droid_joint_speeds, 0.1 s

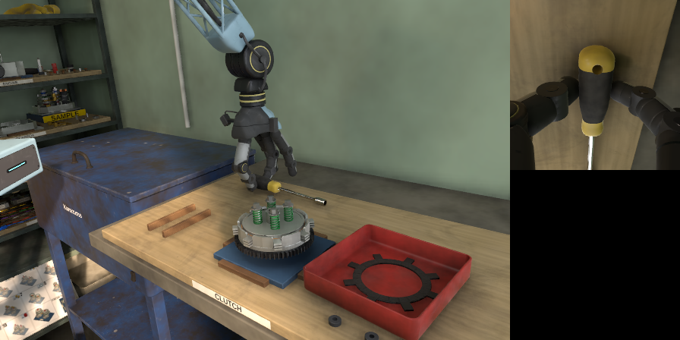R joints -15 40 15 102 -15 39 -13, 661 296 47, 1 0 -100, 62 78 0, 27, tips 0 -26 176, 30 94 176, 0 24 177, -30 94 176. Torso joints 498. Camera 723 -590 371, -7 94 -32, 100 5 -7

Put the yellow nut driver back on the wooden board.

[0.00, 0.00, 0.00, 0.00, 0.00, 0.00, 0.00, 0.92, 0.000, -0.040, 0.010, 0.000, 0.000, 0.000, 0.000, 0.050, 0.010, 0.000, 0.000, 0.000, 0.000]
